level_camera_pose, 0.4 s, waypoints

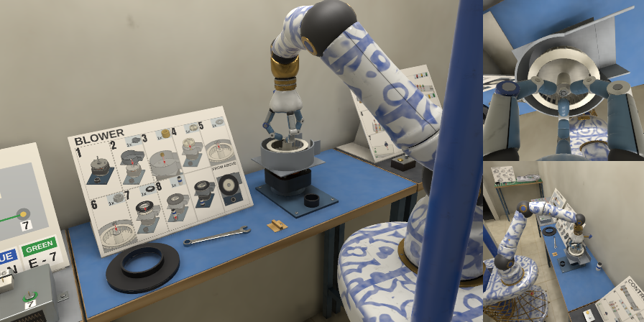R 106 365 989, 1 100 0, 94 -1 -34, 23, tips 0 -20 132, 17 10 133, -17 10 133. Base. Camera 1351, -3 39 92, 100 7 0
R527591497501600500594499466023t500500500i500500500m500500500 B500500500

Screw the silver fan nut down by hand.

R527589497501600500594499466037t500492501i506504500m494504500
